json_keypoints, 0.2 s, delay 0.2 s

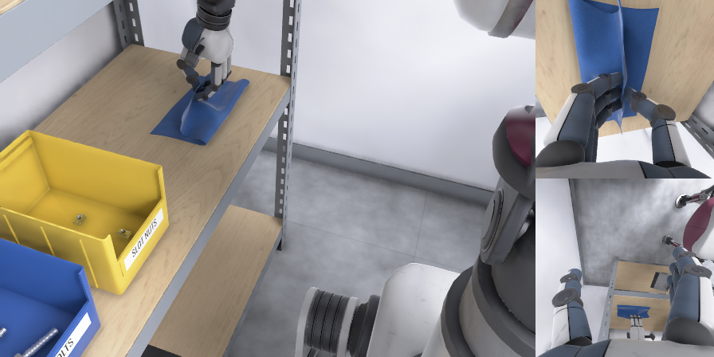R 610 61 845, 0 0 -100, -98 -20 0, 126, tips 0 -75 145, 23 74 147, 0 74 147, -23 74 147. L 484 562 621, 0 25 -97, 0 97 25, 0, tips 0 6 143, 23 -8 147, 0 -11 147, -23 -8 146. Camera -284 152 1185, 69 24 -69, 34 -94 2
{"right": {"points": [610.2, 61.2, 964.6, 681.3, 75.9, 844.3, 538.3, 46.1, 844.9], "thumb": [0.0, -75.3, 145.1], "index": [23.0, 73.6, 146.7], "middle": [0.0, 73.6, 146.7], "ring": [-23.0, 73.6, 146.7]}, "left": {"points": [483.7, 532.1, 737.5, 484.1, 571.5, 623.7, 484.0, 552.1, 618.8], "thumb": [0.0, 5.6, 143.0], "index": [23.0, -8.3, 146.6], "middle": [0.0, -10.8, 147.4], "ring": [-23.0, -7.9, 146.5]}}

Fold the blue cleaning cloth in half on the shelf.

{"right": {"points": [610.2, 60.9, 964.6, 681.3, 75.6, 844.3, 538.3, 45.8, 844.9]}, "left": {"points": [484.5, 565.8, 734.7, 484.5, 598.0, 618.6, 484.4, 578.2, 614.9], "thumb": [0.0, 2.6, 141.7], "index": [23.0, -8.0, 146.5], "middle": [0.0, -8.0, 146.5], "ring": [-23.0, -8.0, 146.5]}}
